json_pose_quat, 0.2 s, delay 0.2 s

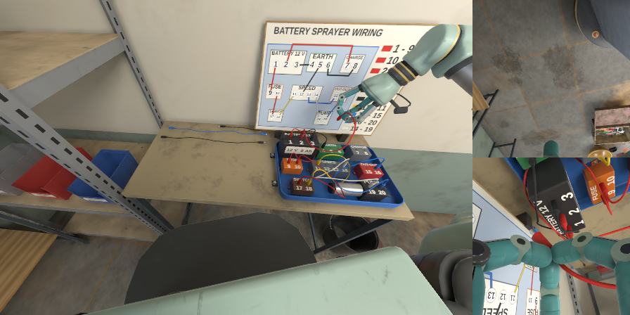R 481 -441 208, 18 46 -87, -38 85 37, 2, tips 0 -8 130, 9 4 132, -8 3 132. L 220 383 326, 0 0 -100, 0 -100 0, 142, tips 0 82 147, 71 -41 147, -71 -41 147. Base. Head -10 50. Camera 99 -14 530, 63 -11 -77, -17 -99 0
{"right": {"position": [0.481, -0.441, 0.208], "rotation": [0.132, -0.169, 0.952, 0.219], "gripper": 0.002, "thumb": [0.000, -0.008, 0.130], "index": [0.009, 0.004, 0.132], "middle": [-0.008, 0.003, 0.132]}, "left": {"position": [0.220, 0.383, 0.326], "rotation": [0.000, -1.000, 0.000, 0.001], "gripper": 0.142, "thumb": [0.000, 0.082, 0.147], "index": [0.071, -0.041, 0.147], "middle": [-0.071, -0.041, 0.147]}, "base": [0.000, 0.000, 0.000], "head": [-0.173, 0.874]}

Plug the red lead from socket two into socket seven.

{"right": {"position": [0.454, -0.552, 0.138], "rotation": [0.052, 0.125, 0.961, 0.241], "gripper": 0.000, "thumb": [0.000, -0.007, 0.130], "index": [0.003, 0.002, 0.129], "middle": [-0.003, 0.002, 0.129]}, "left": {"position": [0.220, 0.382, 0.326]}}
